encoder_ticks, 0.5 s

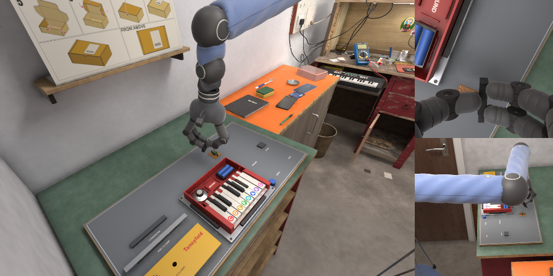R joints 93 39 -105 98 -75 -6 154, 813 -225 80, 11 -1 -99, 99 -8 11, 3, tips 0 -14 159, 15 12 160, -15 11 160. Torso joints 715. Camera 629 293 524, 25 -75 -60, -96 -29 -4
3107,2488,857,3166,1200,1983,3795,3,0,-14,159,15,12,160,-15,11,160,715

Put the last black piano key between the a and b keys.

3137,2481,822,3332,1255,1999,3357,0,0,-12,157,15,10,159,-15,9,159,709
